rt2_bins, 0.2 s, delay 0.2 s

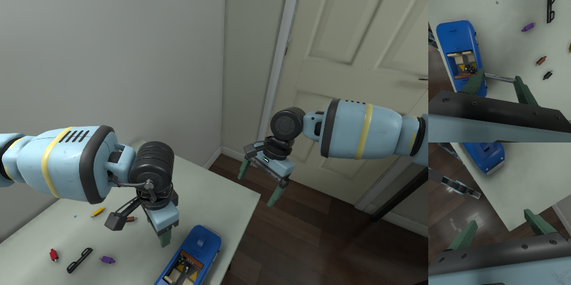R 488 -118 113, -21 27 -94, 78 62 0, 102. L 374 136 106, -10 13 -99, 79 62 0, 65. Base. Head 0 42. Camera 170 0 573, 74 0 -67, 0 -100 0

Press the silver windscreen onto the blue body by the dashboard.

0 128 128 128 128 128 128 18 119 107 121 130 130 151 128 128 128 128 128 128
